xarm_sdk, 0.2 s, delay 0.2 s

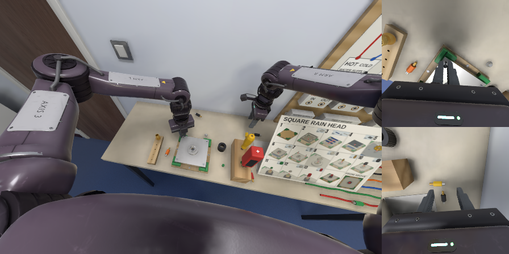R 593 -238 99, 0 0 -100, 100 -5 0, 50. L 476 111 65, 0 0 -100, 48 -88 0, 8. Base. Camera 129 11 632, 58 9 -81, 16 -99 0
right.set_servo_cartesian([592.8, -237.5, 99.3, -179.8, -0.1, 87.0])
right.set_gripper_position(386)
left.set_servo_cartesian([476.3, 111.2, 65.3, 180.0, 0.0, 28.7])
left.set_gripper_position(60)
base.move(0.0, 0.0, 0.0)

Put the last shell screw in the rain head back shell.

right.set_servo_cartesian([592.9, -237.6, 99.4, -179.8, -0.1, 87.0])
left.set_servo_cartesian([476.6, 109.9, 58.1, 179.9, 0.0, 28.7])
left.set_gripper_position(0)
base.move(0.0, -0.2, 0.0)
